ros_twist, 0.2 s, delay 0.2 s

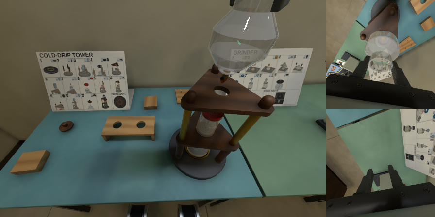R 440 -483 347, -1 -17 -99, 100 -4 0, 38. L 357 -135 483, 19 -32 -93, 85 53 0, 54. Base. Head 0 46. Camera 121 0 496, 69 0 -72, 0 -100 0

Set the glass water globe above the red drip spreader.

right_twist: {linear: {x: 0.000, y: 0.000, z: 0.000}, angular: {x: 0.00, y: 0.00, z: 0.00}}
right_gripper: {position: 0.038}
left_twist: {linear: {x: 0.000, y: -0.004, z: -0.006}, angular: {x: 0.00, y: 0.00, z: 0.00}}
left_gripper: {position: 0.049}
cmd_vel: {linear: {x: 0.000, y: 0.000}, angular: {z: 0.00}}
head: {pan: 0.00, tilt: 0.00}
